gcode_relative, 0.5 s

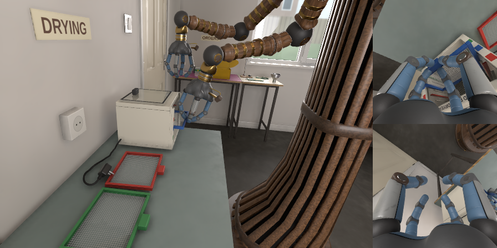R 653 -177 252, 0 0 -100, 0 100 0, 60, tips 0 -39 179, 40 0 179, 0 40 179, -40 0 179. L 508 137 115, 26 4 -96, -14 99 0, 33, tips 0 26 177, 15 0 176, 0 -27 177, -22 0 177. Base. Camera 332 1003 450, 20 -90 -39, -97 -24 6

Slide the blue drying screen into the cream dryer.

T1 G91 G1 X-0.4 Y0.1 Z0.3 A0.0 B0.0 C0.0 S59.8
T2 G91 G1 X0.0 Y-0.1 Z0.0 A0.0 B0.0 C0.0 S59.8
T2 M100 (thumb) 0.0 43.6 17.9
T2 M100 (index) 45.5 -0.8 27.0
T2 M100 (middle) -7.3 -65.9 42.0
T2 M100 (ring) -47.6 1.6 29.9
